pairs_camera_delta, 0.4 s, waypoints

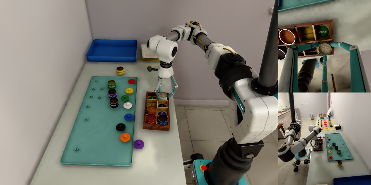R 135 14 1035, 1 73 68, 67 -51 54, 51, tips 0 -31 199, 28 16 199, -28 17 199. Base. Camera 753, 0 -74 -67

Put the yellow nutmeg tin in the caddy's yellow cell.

position x=+0 y=-3 z=-4 rotation rx=+0.0 ry=-0.1 rz=+0.0 grip=+8 thumb thumb_x=+0 thumb_y=-5 thumb_z=+0 index index_x=+3 index_y=+2 index_z=+0 middle middle_x=-3 middle_y=+1 middle_z=+0 | base forward=+0 left=+0 turn_left=+0.0
